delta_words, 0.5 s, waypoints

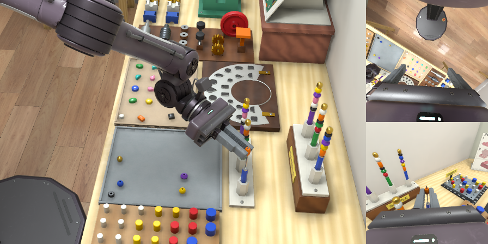R 146 781 733, 74 28 -61, -63 -3 -78, 12. L -278 509 1105, 0 100 0, -42 0 91, 110. Base. Camera 922, 1 69 72, 100 -2 0

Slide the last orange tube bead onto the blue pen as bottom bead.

R right 1 down 38 tipaway 0 close 3 L right 0 B500500500
